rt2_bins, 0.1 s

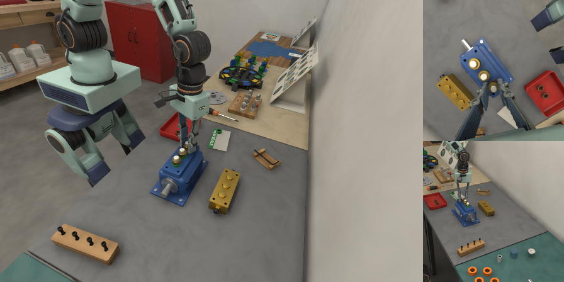R 444 -83 119, 0 0 -100, -92 38 0, 23. Base. Camera 651 -516 541, -22 73 -64, 92 37 10

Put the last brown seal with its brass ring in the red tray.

0 128 128 131 128 128 128 222 128 128 128
